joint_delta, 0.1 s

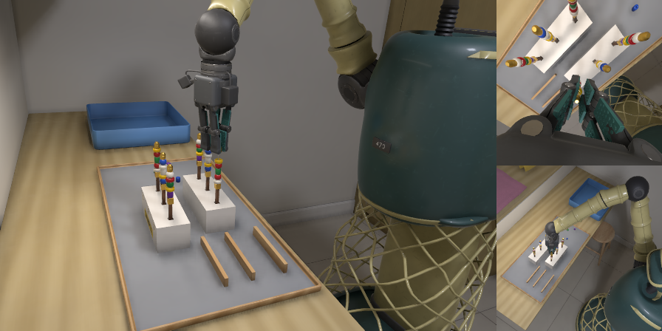R joints 152 10 26 111 -26 -50 105, 660 -66 210, -1 0 -100, -92 -39 1, 11. Torso joints 539. Camera 1023 678 499, -48 -79 -38, -87 50 6

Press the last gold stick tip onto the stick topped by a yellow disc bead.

R498498499502499505501489
